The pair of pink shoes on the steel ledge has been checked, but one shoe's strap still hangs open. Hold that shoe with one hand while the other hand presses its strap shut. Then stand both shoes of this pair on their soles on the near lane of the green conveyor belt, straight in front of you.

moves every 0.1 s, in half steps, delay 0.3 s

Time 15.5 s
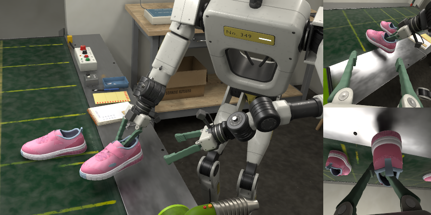C530 R463728569450584477558512419005e499712662 L519702534420555525530500596124e654650532

R374506529499532502500
R395524524499524502500
R420546517497514501500
R443558512
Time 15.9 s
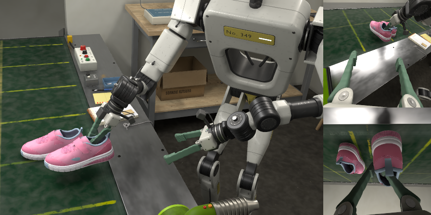C530 R435729575446584490536512408005e488705662 L519702534420555525530500596124e654650532

R461562510
R479550506
R493534502
R501516498
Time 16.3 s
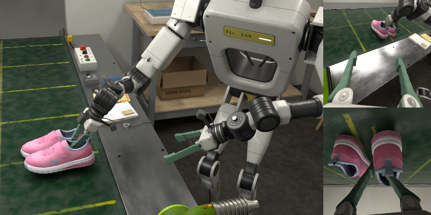C530 R421740578446584493530511405005e483703665 L519702534420555525530500596124e654650532

hold
hold
hold
hold
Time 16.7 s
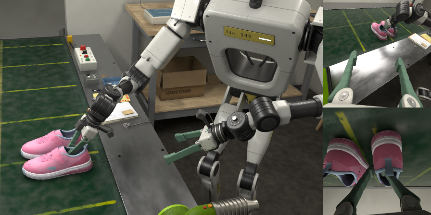C530 R420745578445583492531511405005e482703667 L519702534420555525530500595124e654650532

hold
hold
hold
R501500498500500500530
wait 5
